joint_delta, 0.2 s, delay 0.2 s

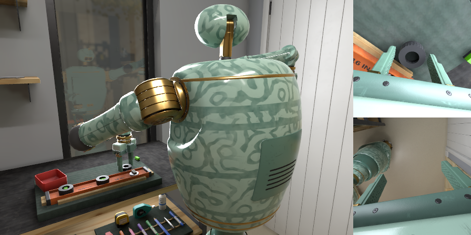R joints 108 14 69 112 26 127 5, 176 -575 350, 0 0 -100, 0 -100 0, 110. L joints 65 30 -74 86 98 -107 115, 497 157 53, 1 0 -100, 46 -89 1, 64. Torso joints 394. Base. Camera -458 536 500, 80 -56 -21, -57 -82 0

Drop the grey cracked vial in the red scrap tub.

L510503500508515488511500 B500500500
